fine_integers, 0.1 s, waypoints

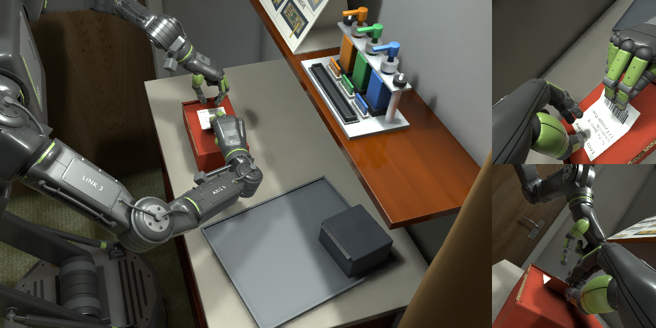R 484 19 896, 0 82 -57, 1 57 82, 0, tips 15 43 124, 23 54 124, 7 54 124, -10 42 56, -22 41 51. L 489 97 928, 0 -4 -100, -97 23 -1, 18, tips 15 -30 124, 23 -64 126, 6 -63 125, -10 -41 66, -21 -39 60. Base. Camera 262 -930 1781, 21 66 -72, 96 -29 1
48398,1880,89614,-194,-27770,-14540,0,1458,4262,12357,2287,5442,12445,661,5380,12381,-987,4248,5585,-2173,4147,5070,48913,9699,92847,19404,-24416,541,1807,1456,-3033,12404,2322,-6359,12578,603,-6322,12488,-967,-4071,6598,-2080,-3899,5962,0,0,0

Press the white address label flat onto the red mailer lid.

48418,1882,89607,-193,-27778,-14525,28,1448,5069,12075,2251,5139,12314,616,4952,12155,-1020,4190,5606,-2114,4109,5085,49252,8011,89090,19438,-24412,530,1862,1530,-3046,12394,2393,-6357,12531,604,-6241,12482,-971,-4068,6529,-2117,-3941,5905,-47,76,3
